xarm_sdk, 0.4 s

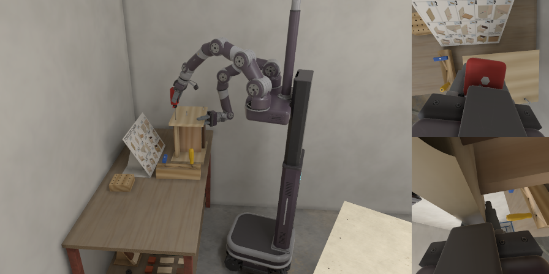R 472 -5 1047, 66 75 0, 0 0 -100, 22. L 607 42 1200, 40 0 -92, -1 -100 0, 46. Base. Camera -223 1785 1908, 30 -84 -45, -94 -34 0
right.set_servo_cartesian([471.8, -5.0, 1046.7, -90.1, -0.1, -41.0])
right.set_gripper_position(202)
left.set_servo_cartesian([606.9, 41.9, 1200.4, -179.9, -23.7, -0.4])
left.set_gripper_position(414)
base.move(0.0, 0.0, 0.0)

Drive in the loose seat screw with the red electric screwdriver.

right.set_servo_cartesian([471.5, -6.3, 1048.6, -90.5, -0.7, -40.7])
right.set_gripper_position(2)
left.set_servo_cartesian([606.6, 41.4, 1239.1, -179.4, -23.9, -2.7])
left.set_gripper_position(324)
base.move(0.0, 0.2, 0.0)
